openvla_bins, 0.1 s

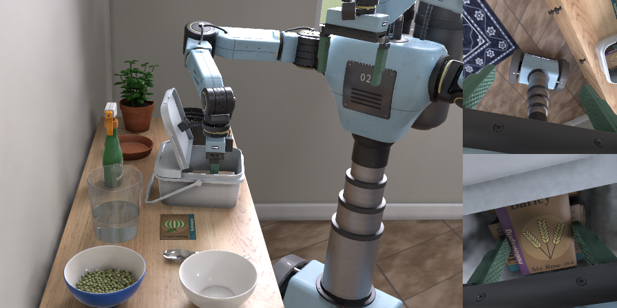R -47 57 1392, -6 91 42, -3 -42 91, 81. L 237 -165 1067, -6 91 41, -78 -30 55, 110. Camera 678, 6 -91 -41

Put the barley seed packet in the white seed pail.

129 128 128 128 128 128 237 128 128 128 128 128 128 255
